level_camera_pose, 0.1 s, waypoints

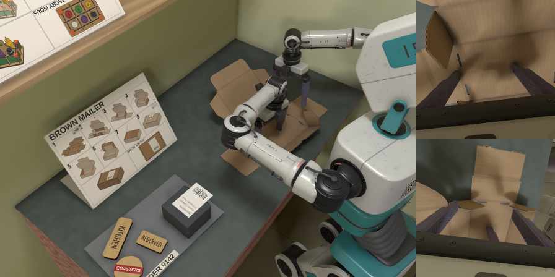R 330 1039 1185, 10 99 -11, 67 -15 -73, 128. L 233 1115 1041, 0 100 1, 73 0 68, 126. Base. Camera 1130, 0 74 68, 100 0 0
R582760546510599489567485427128 L558779510500600501573500568126 B500500500

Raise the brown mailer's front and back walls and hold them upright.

R589759539511599487566483427128 L558783510500600500574500568128
